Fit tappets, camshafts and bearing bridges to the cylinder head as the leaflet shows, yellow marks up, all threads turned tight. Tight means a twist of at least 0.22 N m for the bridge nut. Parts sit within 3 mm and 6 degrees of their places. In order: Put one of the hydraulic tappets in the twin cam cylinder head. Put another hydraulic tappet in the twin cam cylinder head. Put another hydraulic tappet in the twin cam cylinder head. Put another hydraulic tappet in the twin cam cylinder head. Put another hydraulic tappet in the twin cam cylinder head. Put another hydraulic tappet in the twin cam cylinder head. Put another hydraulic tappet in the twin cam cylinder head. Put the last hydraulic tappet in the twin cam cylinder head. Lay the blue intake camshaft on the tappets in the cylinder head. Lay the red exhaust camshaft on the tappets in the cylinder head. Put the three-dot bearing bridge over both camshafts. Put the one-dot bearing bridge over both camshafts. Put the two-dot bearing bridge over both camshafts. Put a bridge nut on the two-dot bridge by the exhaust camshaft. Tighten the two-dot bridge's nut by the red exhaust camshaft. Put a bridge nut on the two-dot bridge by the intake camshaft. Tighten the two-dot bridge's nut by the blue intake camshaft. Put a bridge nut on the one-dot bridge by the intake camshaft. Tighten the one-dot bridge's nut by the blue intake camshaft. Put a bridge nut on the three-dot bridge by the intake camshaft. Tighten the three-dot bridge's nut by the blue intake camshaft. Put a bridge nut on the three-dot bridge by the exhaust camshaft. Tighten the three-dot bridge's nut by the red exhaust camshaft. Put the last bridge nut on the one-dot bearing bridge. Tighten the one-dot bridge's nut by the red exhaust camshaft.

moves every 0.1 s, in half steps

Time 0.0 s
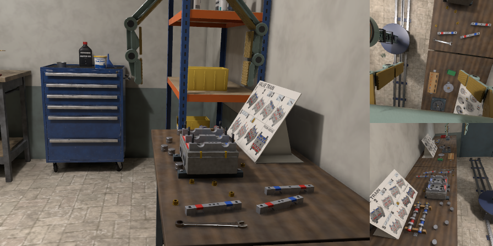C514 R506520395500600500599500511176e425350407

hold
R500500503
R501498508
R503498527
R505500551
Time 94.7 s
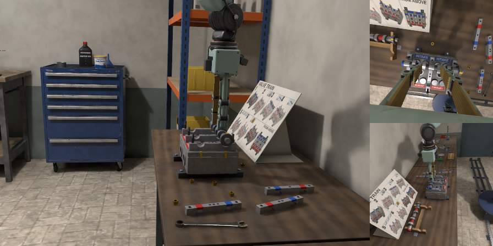C514 R534567530500600500513500401065e461400488

R500512500
R500506500
R500502500
hold
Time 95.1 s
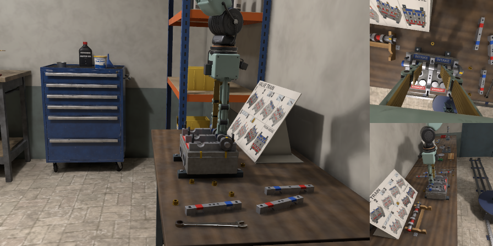C514 R534570531500600500512500401065e462402488

R500496500
hold
hold
R500500500500500500511
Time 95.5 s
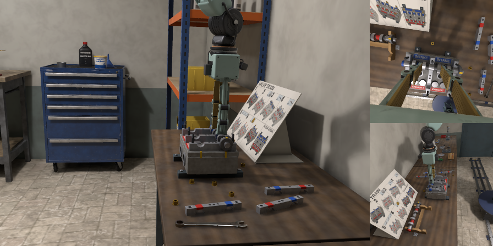C514 R534570531500600500512500401065e462403488

hold
hold
hold
R498502499
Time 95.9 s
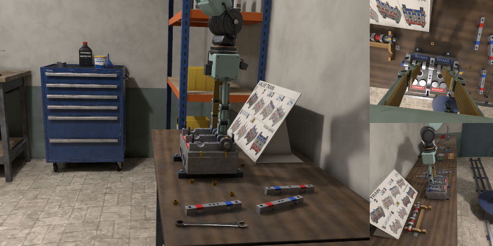C514 R534570531500600500512500401077e462402488

hold
hold
hold
R500494500
R500484500
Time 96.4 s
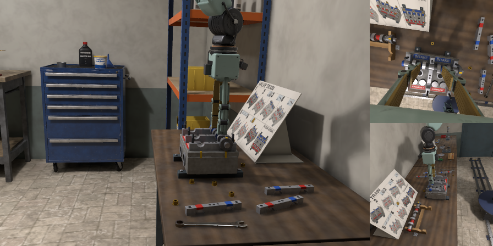C514 R534569530500600500512500401077e462402488

R500466500
R500454500
R500452500
R500462500500500500500
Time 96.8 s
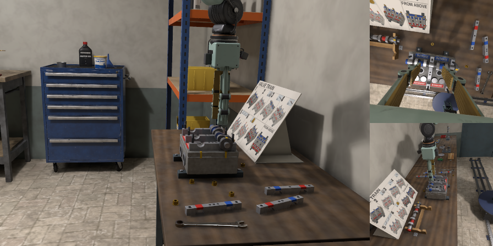C514 R534560530500600500512500401077e459397487

R500478500
hold
hold
hold
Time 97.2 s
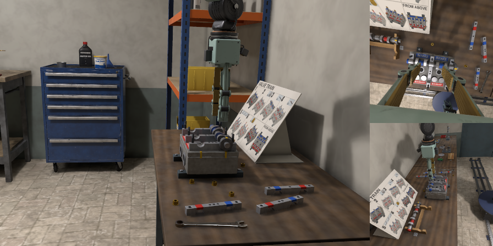C514 R534559530500600500512500401077e458395486

hold
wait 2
B503500500
B514500500
B528500500
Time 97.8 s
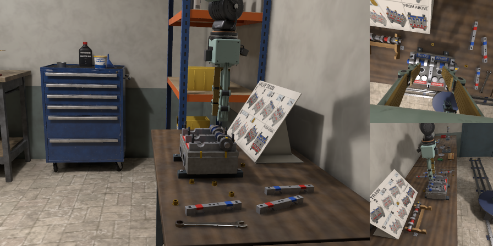C514 R534558532500600500512500401077e458396488

R499502504 B542500500
B551500501
B555501500
B555501500
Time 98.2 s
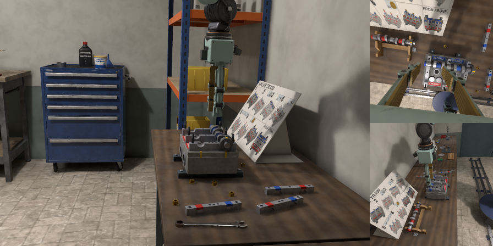C514 R531559553500600500513500401077e455396508

B550500500
B541500500
B528500500
B513500500
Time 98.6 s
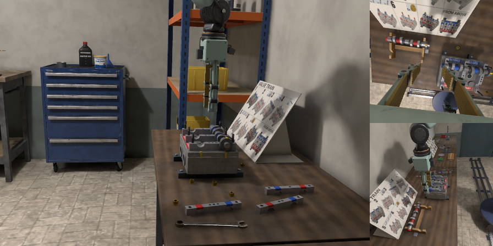C514 R529559571500600499512499401077e453396526

hold
hold
hold
hold
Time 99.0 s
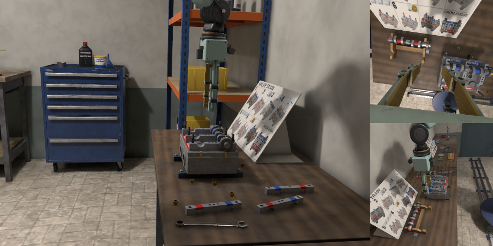C514 R529559571500600500513500401077e453396526

hold
R500494500
R500488503
R506488512
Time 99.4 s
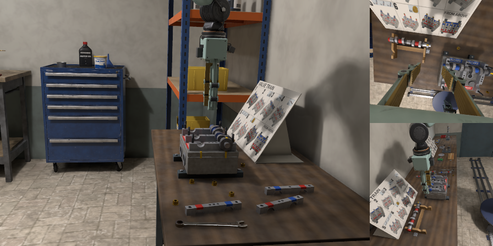C514 R529557571500600500513500401077e453395526

R511494525
R520502547
R531506567
R539520580
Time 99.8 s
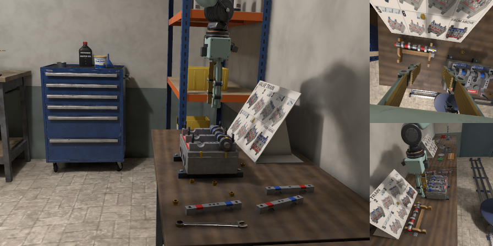C514 R534557582500600499512500401077e454400531

R539536585
R539548585
R538554584
R533558573
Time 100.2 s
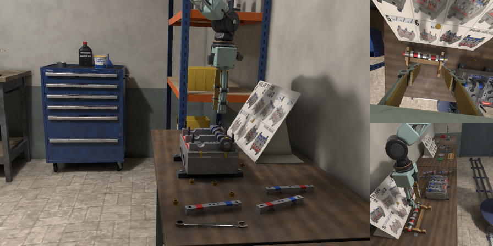C514 R542567600499600498512499401077e460419542

R527558562
R520552544
R513546529
R508532513
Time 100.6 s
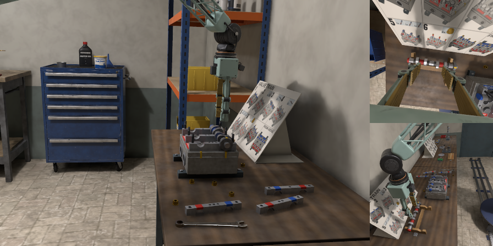C514 R546577608499600499512499401077e463434549

R504522505
R502510501
R500504500
hold
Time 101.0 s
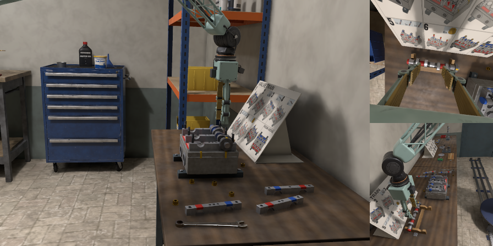C514 R546579608500600500512500401077e464436549

hold
R500502500500498500500
hold
hold
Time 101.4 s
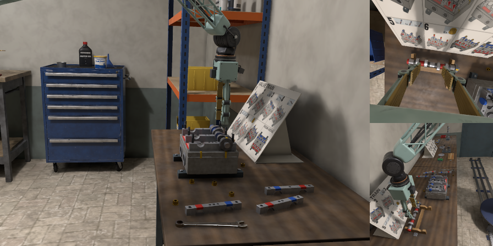C514 R546580608500600500513500401077e464435549

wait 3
R501508498
R500516497500502500500
R500526497
R500530500
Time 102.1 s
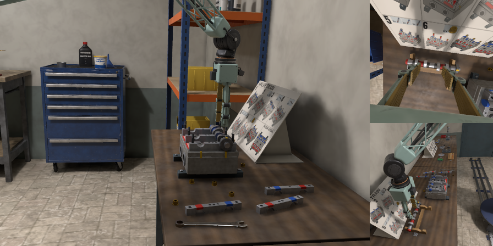C514 R546583608500600500512500401077e464437549

R500532500
R500530500
R500522500
R500514500
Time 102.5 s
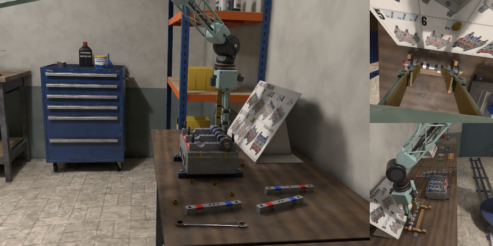C514 R546589608500600500513500401077e465441550

R500506500
hold
hold
R500500500500500500480
hold
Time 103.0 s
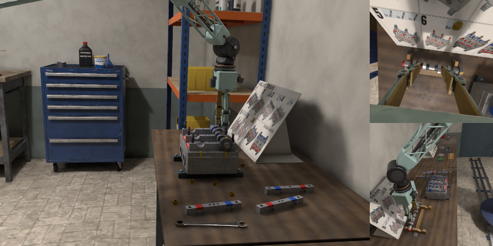C514 R547589608500600500513500401077e465442550

hold
hold
hold
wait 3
R499494502
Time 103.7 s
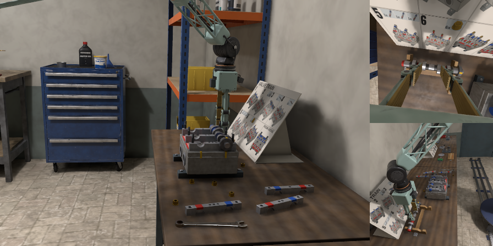C514 R547590608500600500512500401065e465442550

R499486502
R498462499
R501436496
R497414488
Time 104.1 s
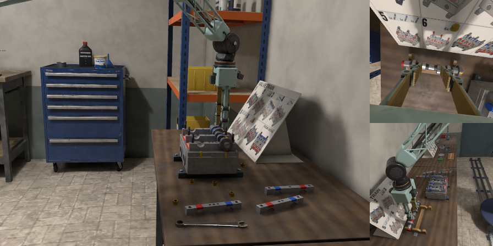C514 R546584608500600500513500401065e464437549

R494404481
R488404469
R484408461
R478420449
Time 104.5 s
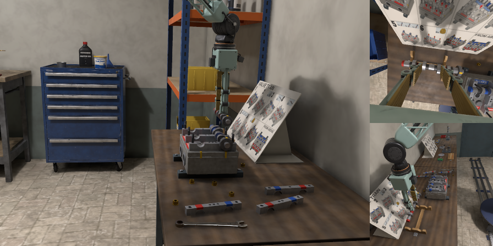C514 R544566602501600501512501401065e460420543

R475424440
R474438430
R472454423
R468474418
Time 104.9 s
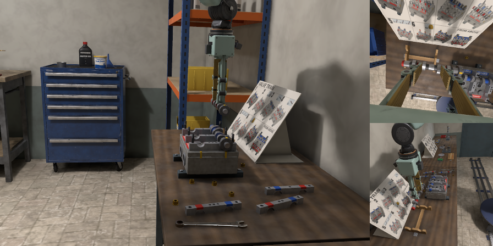C514 R538554588501600501513501401065e455403534

R465486413
R462494409
R462494409
R462492409
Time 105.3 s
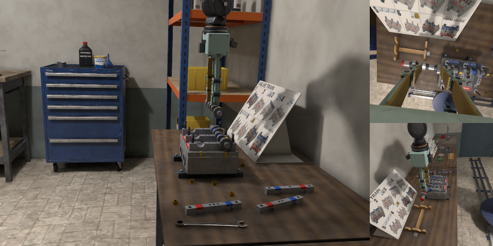C514 R531553569502600502513501401065e451392523

R462492409
R462494409
R464494410
R466494411
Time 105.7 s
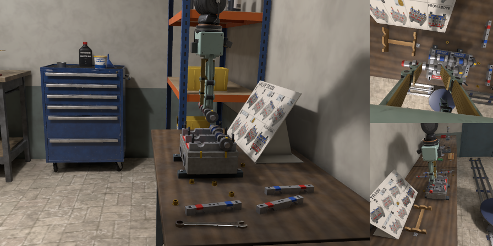C514 R523553549501600501513501401065e448383513

R466494414
R469494423
R473494436
R481502452
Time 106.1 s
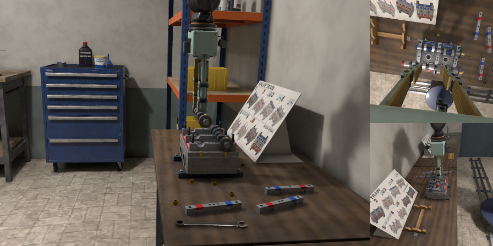C514 R517553535501600501513501401065e446377504

R487512466
R494528481
R496538492
R497538498
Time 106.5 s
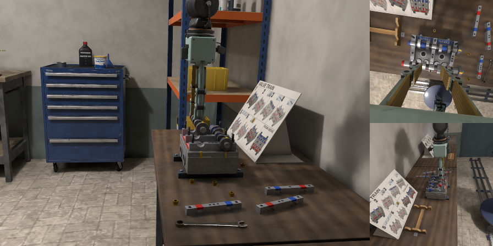C514 R515559528500600500513500401065e449379503

R498526499
R500510500
R500500500
R500496500
